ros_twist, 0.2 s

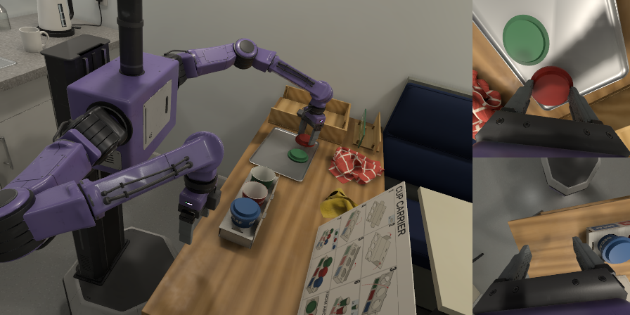R 352 -295 162, 0 0 -100, 13 99 0, 82. L 618 434 53, 0 0 -100, -61 79 0, 69. Base. Camera 473 -804 739, -9 81 -58, 96 22 15

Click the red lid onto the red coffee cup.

right_twist: {linear: {x: 0.000, y: 0.000, z: 0.000}, angular: {x: 0.00, y: 0.00, z: 0.00}}
right_gripper: {position: 0.082}
left_twist: {linear: {x: -0.061, y: -0.189, z: 0.096}, angular: {x: 0.00, y: 0.00, z: 0.00}}
left_gripper: {position: 0.066}
cmd_vel: {linear: {x: 0.000, y: 0.000}, angular: {z: 0.00}}
